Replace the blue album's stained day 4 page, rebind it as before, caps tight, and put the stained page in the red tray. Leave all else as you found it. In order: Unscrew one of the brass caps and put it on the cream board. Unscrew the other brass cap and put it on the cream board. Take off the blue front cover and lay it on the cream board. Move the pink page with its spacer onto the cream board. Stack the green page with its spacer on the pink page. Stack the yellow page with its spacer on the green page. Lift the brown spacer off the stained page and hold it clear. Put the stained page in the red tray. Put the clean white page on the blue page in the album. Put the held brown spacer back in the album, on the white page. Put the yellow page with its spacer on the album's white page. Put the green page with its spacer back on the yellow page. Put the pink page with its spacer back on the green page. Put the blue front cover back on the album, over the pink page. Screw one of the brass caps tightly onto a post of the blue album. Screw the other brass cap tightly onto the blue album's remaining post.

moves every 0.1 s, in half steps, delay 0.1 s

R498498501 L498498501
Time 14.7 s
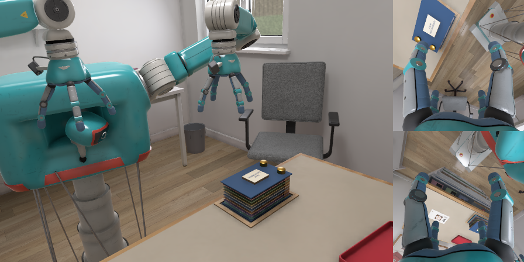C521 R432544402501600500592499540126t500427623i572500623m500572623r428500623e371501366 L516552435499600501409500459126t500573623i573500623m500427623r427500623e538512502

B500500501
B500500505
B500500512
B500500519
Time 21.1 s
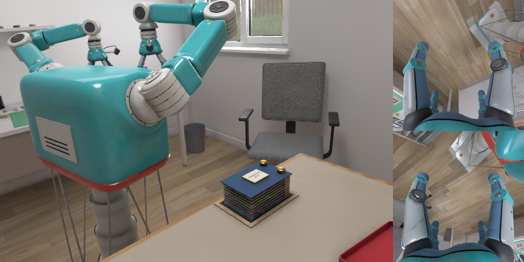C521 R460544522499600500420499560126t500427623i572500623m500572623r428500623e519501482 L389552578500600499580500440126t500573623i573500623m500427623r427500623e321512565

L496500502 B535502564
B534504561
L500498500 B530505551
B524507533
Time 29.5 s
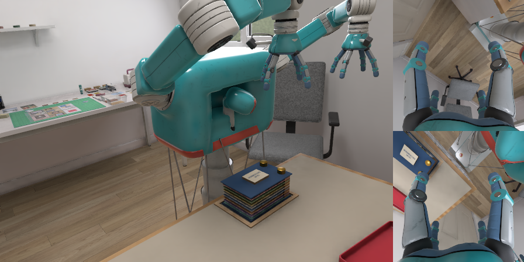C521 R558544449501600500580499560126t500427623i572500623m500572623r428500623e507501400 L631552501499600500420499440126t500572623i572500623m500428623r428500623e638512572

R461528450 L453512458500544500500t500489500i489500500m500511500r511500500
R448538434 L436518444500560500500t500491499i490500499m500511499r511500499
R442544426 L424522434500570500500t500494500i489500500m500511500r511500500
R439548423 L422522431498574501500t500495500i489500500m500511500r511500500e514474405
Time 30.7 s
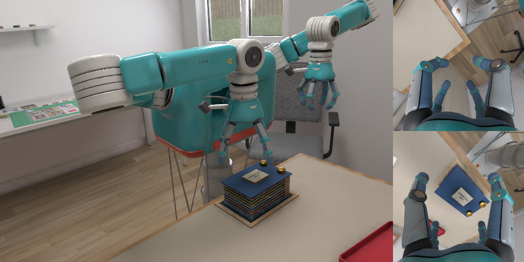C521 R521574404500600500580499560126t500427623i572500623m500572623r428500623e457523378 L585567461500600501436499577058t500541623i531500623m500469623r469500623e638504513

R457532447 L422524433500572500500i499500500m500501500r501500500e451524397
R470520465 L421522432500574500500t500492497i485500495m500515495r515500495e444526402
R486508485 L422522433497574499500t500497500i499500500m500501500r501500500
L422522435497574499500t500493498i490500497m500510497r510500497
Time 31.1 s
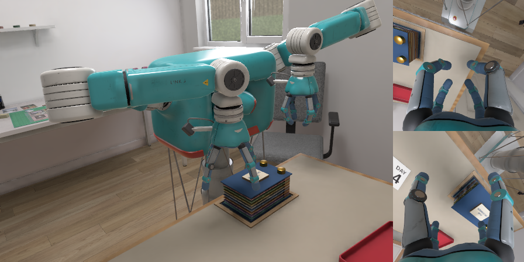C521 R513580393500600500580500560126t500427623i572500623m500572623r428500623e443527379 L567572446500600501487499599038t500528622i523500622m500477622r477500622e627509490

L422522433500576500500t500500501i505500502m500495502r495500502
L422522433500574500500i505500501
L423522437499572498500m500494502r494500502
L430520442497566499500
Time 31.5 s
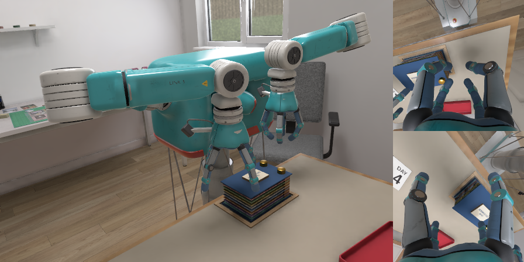C521 R513581393500600500580500560126t500427623i572500623m500572623r428500623e442527380 L550578431500600501543499590039t500527623i526500623m500475623r475500623e612517473

L449514458498550501500
L467508473500532500500m500499500r499500500
L485502487500516500500
L495498498
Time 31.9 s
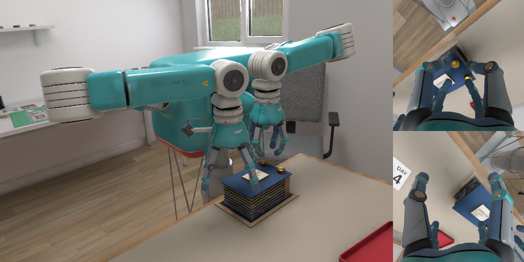C521 R513581393500600500580500560126t500427623i572500623m500572623r428500623e442527380 L540581423500600501570499572042t500528623i528500623m500473623r473500623e599522465

hold
hold
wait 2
R498496501
R499494503 L499496503
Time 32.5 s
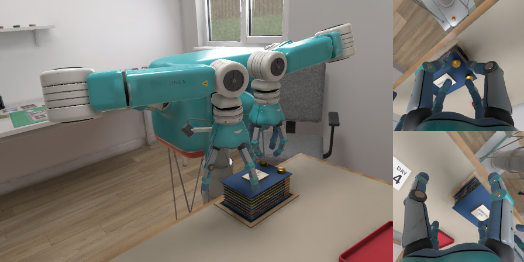C521 R513580393500600500580500560126t500427623i572500623m500572623r428500623e442527380 L540581423500600500570500571042t500528623i528500623m500472623r472500623e598523465

hold
hold
R498498501
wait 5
R496512502 L495502504500510500500t500498500i497500500m500504499r504500499
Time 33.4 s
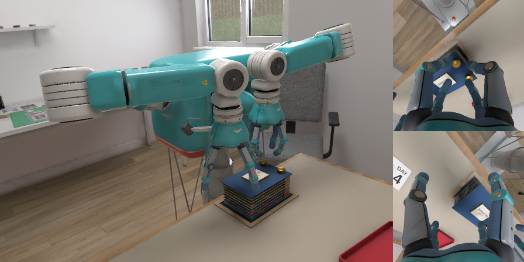C521 R513580393500600500580500560126t500427623i572500623m500572623r428500623e442526380 L540581423500600500570500571042t500528623i528500623m500472623r472500623e598523465

R493526503 L490508507500518500500t500491497i486500496m500515495r515500495
R491534504 L489522505500516500500t500497499i496500499m500505498r505500498
R491534504 L495536503499510498500t500490496i486500494m500515494r515500494
R495526503 L497534504t500503502i505500502m500494503r494500503
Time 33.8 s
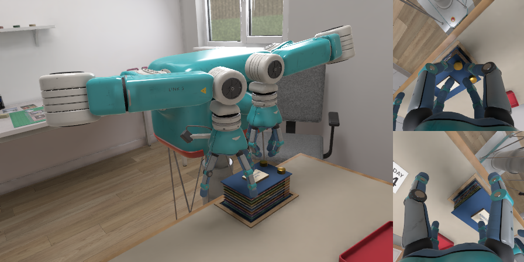C521 R512585394500600500580500560126t500427623i572500623m500572623r428500623e442529379 L538584424500600500577500564028t500522621i520500621m500481621r481500621e598524464

R498516501 L499526503498502501500m500493503r493500503
L499518503
L501514502500500500500
R499502503499500503500 L500508500
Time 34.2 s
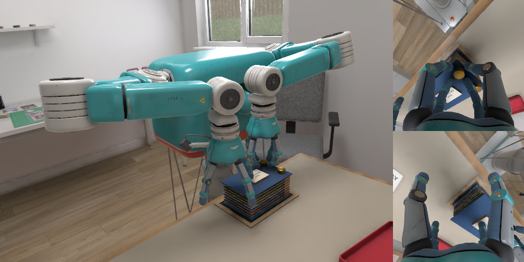C521 R511589394501600500580499560126t500427623i572500623m500574623r428500623e441531379 L538590424500600499578500562034t500524623i523500623m500477623r477500623e598528464

Lm500498501r498500501
Rm500498501
Lm500497501r497500501
L500504500t500496500i496500500m500501501r502500501
L500498500502496499500t500488500i488500500m500510501r510500501e499490503
L501494502502494499500i489500500e496490500
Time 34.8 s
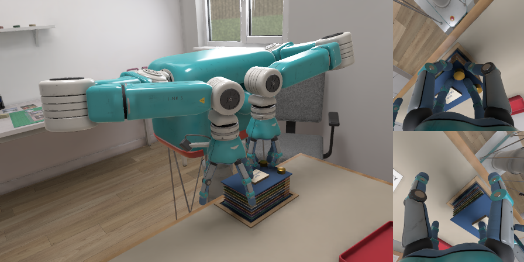C521 R511589394501600500580499560126t500427623i572500623m500574623r428500623e441531379 L538591424500600499578501562032t500523623i523500623m500477622r477500623e598528464

Rm500497501 L501494502500492500500t500498498i495500497m500504498r504500498
L500496500500486500500t500496495i488500492m500509493r509500493
L500498500500476500500t500491493i481500488m500514490r516500489
L500496500500464500500m500513492r515500491
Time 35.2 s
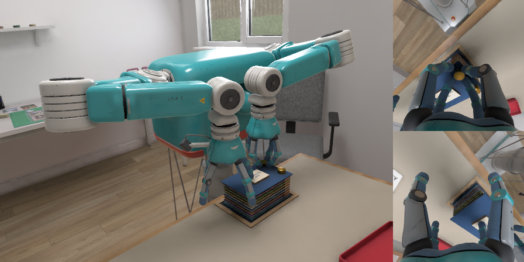C521 R511589394501600501580499560126t500427623i572500623m500573623r428500623e441531379 L538591424500600500572500569017t500516621i520500623m500485621r483500621e598527464

Rm500497502 L502494499498434501500t500491495i478500488m500514492r517500490
L501494497498406501500i477500487r518500490
L501494497498394501500
L501494497498388501500
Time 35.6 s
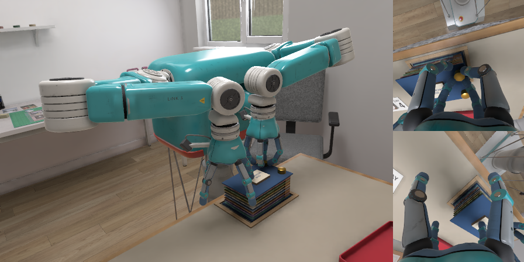C521 R511589394501600500580499560126t500427623i572500623m500573623r428500623e441531379 L538591425500600501527500596015t500513619i523500624m500485620r482500621e597526464

Rm500497501 L504494494497388499500t500496498i473500485m500518490r520500488e493476503
R497502504 L505496491497386499500t500497498r519500489
Rm500496501 L508498485496384497500t500499500i475500486r515500491
L516502488499384498500t500497499m500527487r508500496
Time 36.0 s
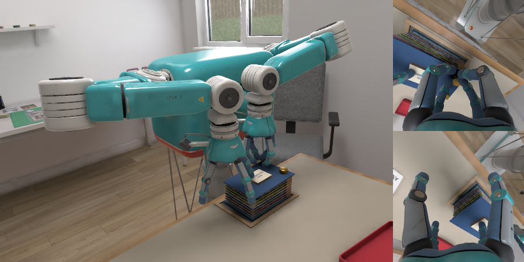C521 R511589394501600500580499559126t500427623i572500623m500575622r428500623e441531379 L536590425499600500450499586017t500507616i508500617m500477623r494500615e595521464

Rm500493503 L515502495497386499500i493500497r506500498e496476506
Rm500491504 L516502501499388498500e495472507
L513504505502388499500
Rm500486506 L510502506501390502500i492500495r507500496
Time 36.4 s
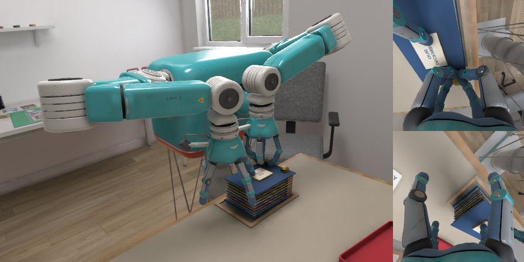C521 R511589394502600501580498560126t500427623i572500623m500580620r428500623e441530379 L537590423500600499402500521017t500508617i506500617m500477623r494500616e593517465

Rm500484506 L507500510501390502500t500502501i499500500m500518492r499500501e504494503
Rm500483507 L505500515503412501500t500508504i509500504m500508497r490500505e504502500
Rm500482507 L501500517504454498500t500509505i510500505m500507498r489500506
Rm500481507 L499500516504488498500t500506503i507500503m500508497r490500505
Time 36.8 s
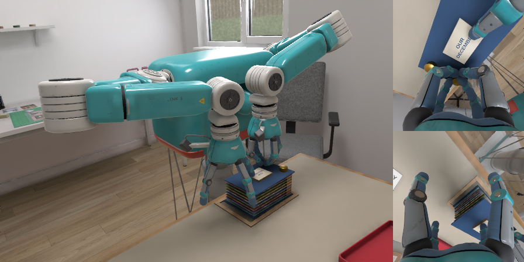C521 R511589394501600502579498561126t500427623i572500623m500579620r428500623e441531379 L538590422499600498412499453023t500512620i510500619m500476623r494500616e593515466

Rm500480507 Lt500496498i494500497m500518493r498500501
R499496503500500500500m500480506 L499496503500500500500t500488494i484500491m500527487r506500496
R499496503m500480506 Lt500488494i484500490m500527486r508500495
Lt500491496i489500493m500527486r511500494
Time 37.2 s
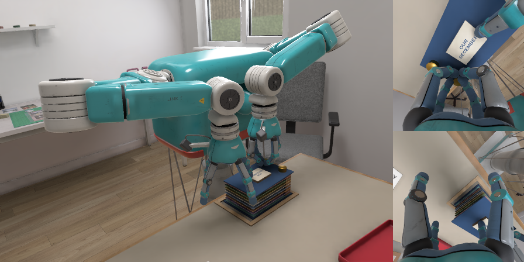C521 R511589395502600502579497562126t500427623i572500623m500569625r428500623e441531379 L538590422500600498413499451017t500509618i505500616m500479623r492500617e593515466

Lt500494497i493500496
Rm500494502 Lt500493497i492500496m500526486
Rm500509498 L499498503t500494497i493500497m500511494r509500495
Rm500513496 Lt500500501i501500502m500503500r500500501
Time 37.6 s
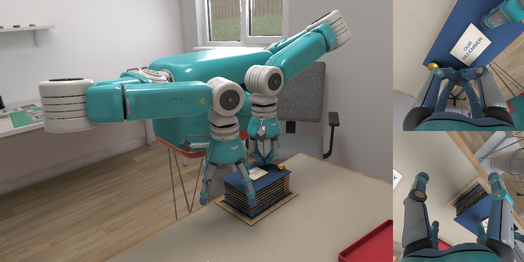C521 R511589395501600502579498561119t500427623i572500623m500559627r428500623e441531379 L538590422500600498413499451002t500508619i504500616m500492618r494500617e593515466

Rm500511496 Lt500506504i510500507m500494505r492500506
Lt500505503i507500505m500496503r494500504
Rm500504499 Lt500501500i502500501m500500501r499500501
Rm500504499 Lt500492496i489500494m500509495r509500495
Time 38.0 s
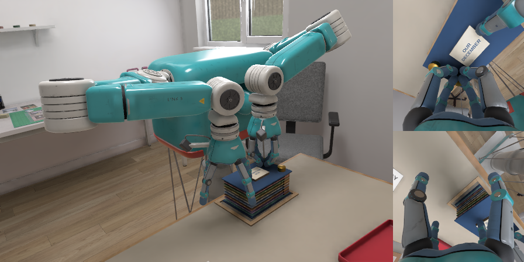C521 R511589395501600502579498561126t500427623i572500623m500570624r428500623e441531379 L538590422500600498413499451009t500513622i511500622m500490621r492500620e593515466

R501494502 L499496503t500488493i483500489m500515491r514500491
R501488502m500505498 L498492501502500499500i485500491r513500492e504510498
R499482503 L498482501502500499500t500496498i493500496m500507496r506500497
R499480503m500505498 L498476501503500501500t500507504i508500505m500493504r492500505
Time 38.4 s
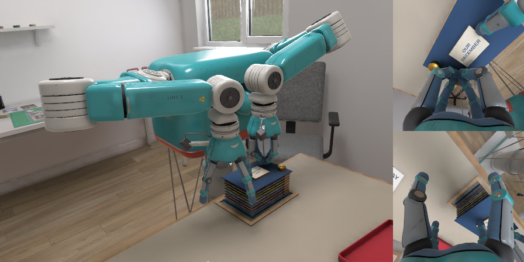C521 R511588395501600501579498561126t500427623i572500623m500571624r428500623e441530379 L538589422500600499413500451002t500508619i506500619m500493619r495500618e593516465

R498484501m500502499 L500480500t500505503i505500503m500496502r495500503
Rm500499500 L500490500t500504502i507500503m500495503r493500503
Lr496500502
Lt500500501i502500501
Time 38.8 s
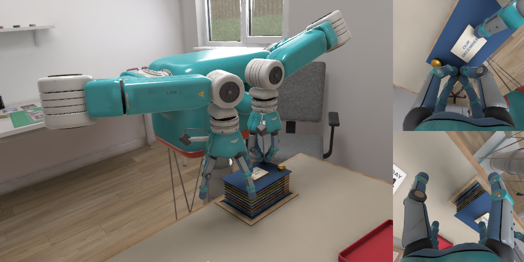C521 R511586394501600501579498561126t500427623i572500623m500573623r428500623e441529380 L538586422500600500413500451012t500513622i512500622m500488622r489500622e593515466

R499498503 Lt500503501i503500501m500497501r496500501
R501496506 L499498503499520498500t500511500i511500500m500489500r489500500
R503496510 L500498504499546498500t500514500i514500500m500486500r486500500
R504496513 L499496507500574500500
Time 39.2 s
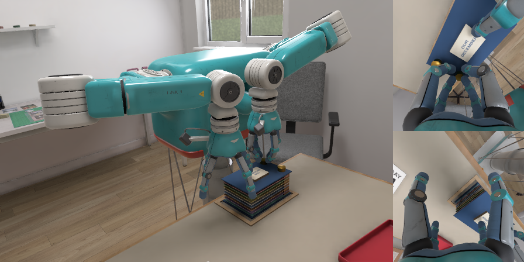C521 R511586395501600501579498561126t500427623i572500623m500573623r428500623e441529380 L538586422500600500408500461024t500519623i518500623m500482623r482500623e593515466

R504494513 L501496506500594500500
R503494510 L502496508502604499500
L500496509501608497500
R499498503 L499496507500608500500
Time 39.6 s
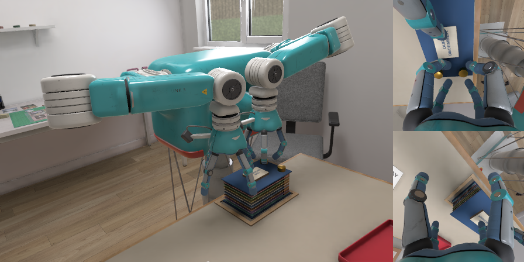C521 R512585397501600501579498561126t500427623i572500623m500573623r428500623e442529379 L539585423500600500405500531041t500527623i527500623m500473623r473500623e596519465

L501494506500608500500
L502496508500606500500
L502496508501606497500
L501496506501608497500
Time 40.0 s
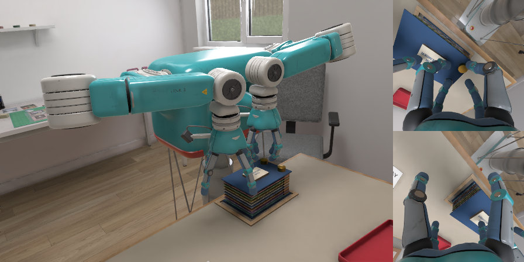C521 R512585397501600501579498561126t500427623i572500623m500573623r428500623e442529379 L539585425500600500457500590041t500527623i527500623m500473623r473500623e598522465

L499494507500608500500
L500496509500608500500
L502496508499608498500
L501496506501596497500
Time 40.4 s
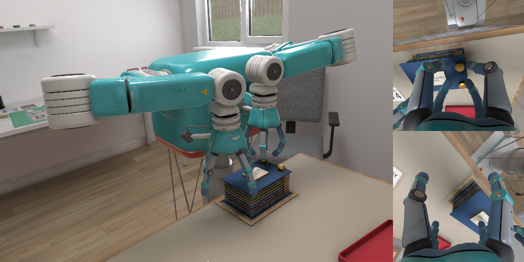C521 R512585397501600501579498561126t500427623i572500623m500573623r428500623e442529379 L539584426500600500537500593041t500527623i527500623m500473623r473500623e600526465

L500496504502576499500
L500496504500548500500
L499496503500518500500
hold
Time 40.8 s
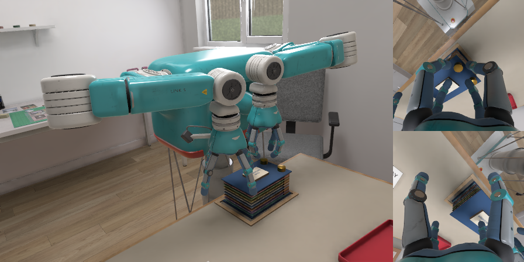C521 R512585397501600501579498561126t500427623i572500623m500573623r428500623e442529379 L539584427500600500576500565041t500527623i527500623m500473623r473500623e601528465

L498498501500500500500
hold
hold
R495506498498500501500 L498510501500506500500t500499500i499500500m500502500r502500500
R492516497496500502500 L496522502500512500500t500494498i492500497m500508497r509500497
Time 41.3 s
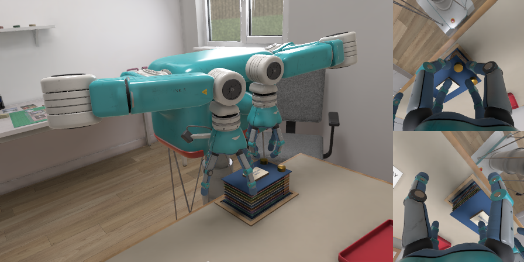C521 R512585397501600501579498561126t500427623i572500623m500573623r428500623e442529379 L539584427500600500576500565041t500527623i527500623m500473623r473500623e601528465

R495518498 L496526502500512500500t500498500i498500500m500502500r502500500
R498514501 L499522503t500494498i492500497m500508497r508500497
L499518503499502498500t500502501i503500501m500498501r498500501
R498500501 L498512501t500501501i502500501
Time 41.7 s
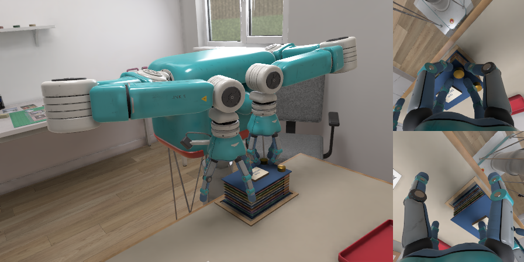C521 R511589397500600500579500561126t500427623i572500623m500573623r428500623e442531379 L539590427500600500580500559031t500523622i522500621m500479621r479500622e601531464

R498500501m500499501 L498506501r496500502
Li503500502m500496502r496500502
Li504500502r495500502
Lm500495502
Lt500495500i500500502m500501502r501500502
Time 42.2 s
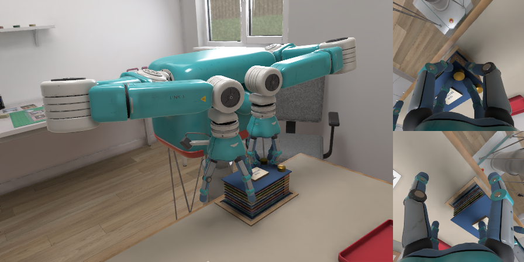C521 R511589397501600500579499561126t500427623i572500623m500573623r428500623e442531379 L539591427500600500581500559033t500525623i522500622m500478622r478500622e600531464

L500500500500498500500t500488500i491500501m500509501r509500501
L501496502500494500500t500495498i496500499m500504499r505500499
Rm500498501 L501496502500492500500t500490495i485500493m500515493r516500493
L500498500500488500500t500485491i477500487m500522487r523500487
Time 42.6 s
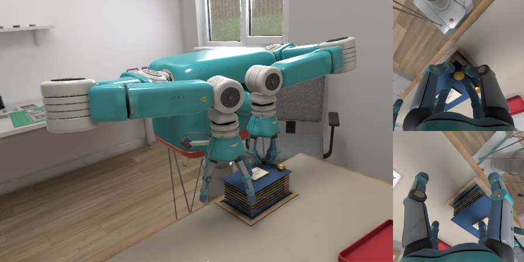C521 R511589397501600500579499561126t500427623i572500623m500574623r428500623e442531379 L539591427500600500579500561020t500517622i517500622m500483622r483500623e601531464

L498496501500478500500t500489496i485500494m500516493r517500492
L498496501500462500500i487500495m500514494r515500493e496488500
L500496500500434500500r516500492
L501496502498406501500t500490495
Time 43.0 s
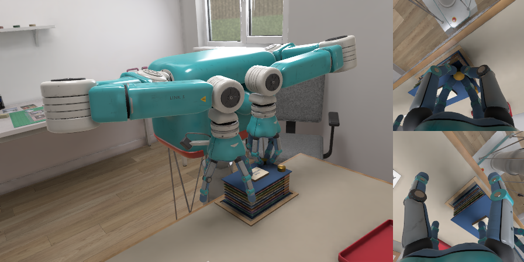C521 R511589397501600500579499561126t500427623i572500623m500573623r428500623e442531379 L539591427500600500562500578015t500515622i514500621m500486622r485500622e600530464

Rm500497501 L499496503498394501500
L499496503499392503500
L498496501499390503500
L498496501500396500500
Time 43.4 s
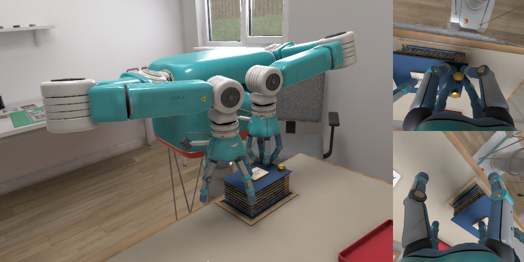C521 R511589397501600500579499561126t500427623i572500623m500573623r428500623e442531379 L539591427500600500488500599015t500514622i514500622m500485622r485500622e600528465

L499496503500436500500
hold
hold
Rm500497501 L499498503500500500500t500489494i484500491m500517490r518500490
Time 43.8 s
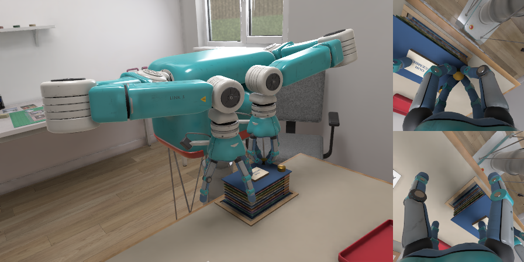C521 R511589397501600500579499561126t500427623i572500623m500573623r428500623e442531379 L539591427500600500452500587015t500514622i514500622m500485622r485500622e600526465

Lt500488493i482500489m499520488r520500488
L499496503500492500500t500487492i481500488m499521487r521500487
L499496503500458500500t500488493i482500489m499520488r520500488
L498496501500420500500i483500490m499519489r519500489
Rm500496501 L498494501498402501500t500490495i485500492m499517491r516500491e495478503
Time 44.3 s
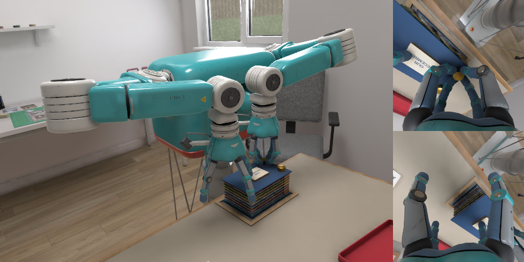C521 R511589397501600500579499561126t500427623i572500623m500573623r428500623e442531379 L539591427500600500434500575014t500514622i514500621m500486622r486500622e600526465

L499494503498400501500
L499496503498402501500r517500491
L499496503501412502500t500491495i486500492m499515491r515500492
L498496501500446500500t500490494i484500491m499517490r516500491
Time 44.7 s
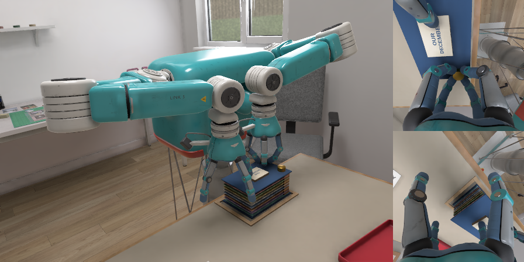C521 R511589397501600500579499561126t500427623i572500623m500573623r428500623e442531379 L539591427500600500401500510015t500514622i514500622m500486622r486500622e599522465

Rm500497502 Lm499517490
Lt500491496i487500493m499514493r514500493
hold
L499496503500494500500
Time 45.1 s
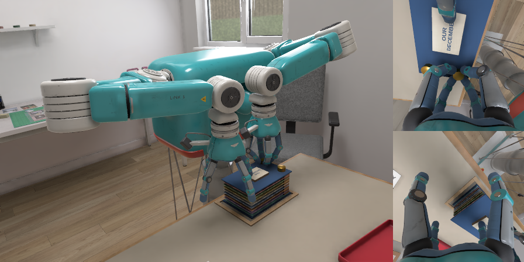C521 R511589397501600500579499561126t500427623i572500623m500573623r428500623e442531379 L539591427501600500400501495015t500514622i514500622m500486622r486500622e598521465

L499496503498458501500m499514492
L498496501498420501500t500493497i489499495m499512494r511499495
Rm500496502 L496496502501404502500m499512494r511499495e488476503
L496496502501402502500t500493496i489499495m499512494
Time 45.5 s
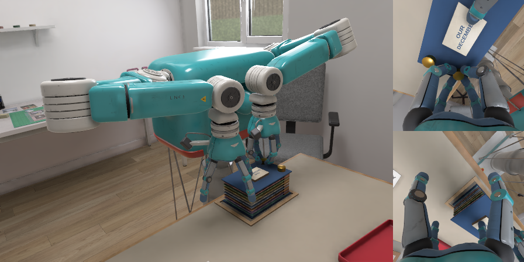C521 R511589397501600500579499561126t500427623i572500623m500573623r428500623e442531379 L539591427500600500410500456015t500514622i514500622m500486622r485500622e598520466

L496496502498402501500t500492496i488499494m499513493r512499494
Rm500496501 L496496502498400501500t500491495i486499492m499515492r514499493
L496496502500402500500t500490494i484499491m499516490r515499491
L496496502500400500500t500489494i483499490m499517490r516499491
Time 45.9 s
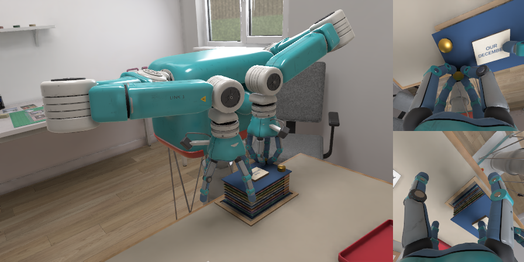C521 R511589397501600501579499561126t500427623i572500623m500572623r428500623e442531379 L539591427500600500464500407015t500514622i514500622m500486622r486500622e595515466

Rm500497501 L496496502498400501500i483499491r516499491
L496494502499400503500i483499491r515499492e495486504
L496496502499402503500e498496501
L498496501500402500500e502504499
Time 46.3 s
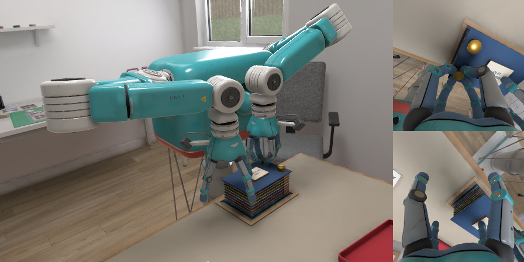C521 R511589397501600500579499561126t500427623i572500623m500572623r428500623e442531379 L539591427500600500538500408014t500514622i514500622m500486622r486500622e593511467

L498496501500402500500e500502500
L496496502498400501500e498496501
L496496502498402501500t500490495i486499492m500514492r514499493e503500501
L498496501501400502500t500489494i484499491m500516491r516499492
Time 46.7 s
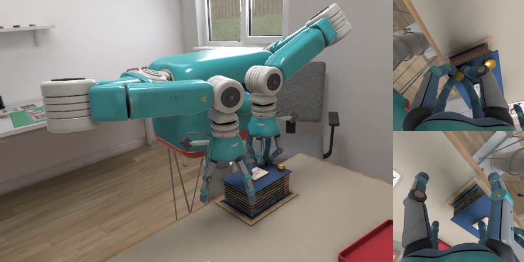C521 R511589397501600500579499561126t500427623i572500623m500572623r428500623e442531379 L539591427500600499591499458015t500514622i514500622m500486622r486500622e593511467

L498496501501400502500i484499491r516499491e496494502
L498496501498408501500t500491495i487499493m500513493r513499493e500500500
L498496501498442501500t500492496i489499494m500512494r511499494
Li489499494r511499494
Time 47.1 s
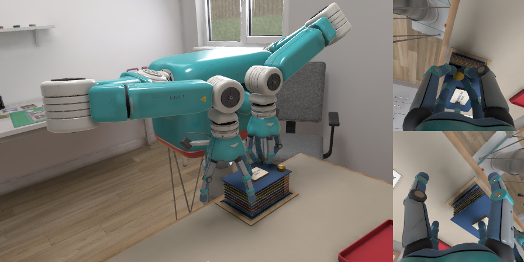C521 R511589397501600500579499561126t500427623i572500623m500573623r428500623e442531379 L539591427500600500597500526015t500514622i514500622m500486622r486500622e593510467

Lt500493496i490499495m500511495r511499495
L498496501500500500500i490499495r511499495
Lt500494497i492499496m500508496r508499496
L498494501500502500500t500498499i497500499m500503499r503500499
L498490501500506500500t500501500i501500500m500499500r499500500
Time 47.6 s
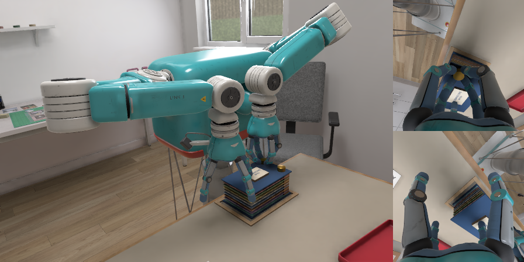C521 R511589397501600500579499561126t500427623i572500623m500573623r428500623e442531379 L539591427500600500596500529016t500515622i514500622m500486622r485500622e593510467

L498492501500514500500t500502500i502500500m500498500r498500500
Rm500497502 L499494503500528500500t500503499i503500499m500497499r497500499
L499496503499560498500t500503499i504500499m500496499r496500499
L498498501501592497500t500503500i503500500r497500500
